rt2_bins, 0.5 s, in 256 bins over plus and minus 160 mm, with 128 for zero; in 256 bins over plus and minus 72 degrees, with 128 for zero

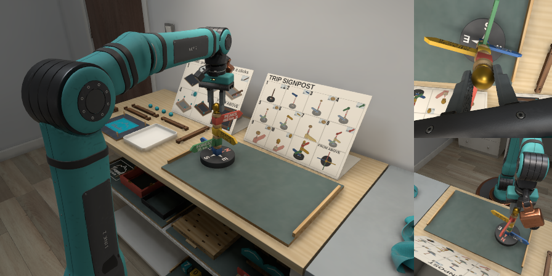R 594 284 226, 0 0 -100, -49 87 0, 30. Camera 39 -519 624, 47 75 -47, 83 -55 -3

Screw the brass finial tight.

0 128 128 128 128 127 25 214
